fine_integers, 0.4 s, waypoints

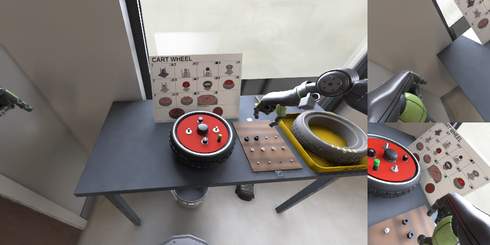R 483 -337 131, -1 0 -100, 79 61 -1, 27, tips 15 18 124, 15 76 125, 6 43 74, -10 40 66, -22 39 60. L 401 410 252, 0 0 -100, -100 0 0, 72, tips 16 12 123, 15 -105 124, 6 -44 74, -10 -40 66, -21 -39 59. Base. Head -4 45. Camera 102 -6 520, 71 -5 -71, -7 -100 0
48344,-33671,13098,-13898,-28111,79,2658,1496,1796,12389,1545,7561,12500,643,4347,7385,-1011,4030,6600,-2153,3912,5967,40083,41001,25192,22191,-22176,-30,7166,1550,1212,12279,1523,-10540,12380,608,-4368,7418,-997,-4044,6625,-2134,-3926,5949,0,0,0,-703,7846

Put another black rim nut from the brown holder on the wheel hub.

48716,-34958,6013,-13407,-28389,133,2687,1505,1737,12389,1549,7572,12499,615,4306,7398,-1021,3996,6613,-2126,3914,5982,40115,40990,25179,22191,-22178,-39,7141,1557,1210,12279,1468,-10525,12400,606,-4341,7438,-1007,-4058,6642,-2111,-3925,5933,3,-3,-2,-703,7846
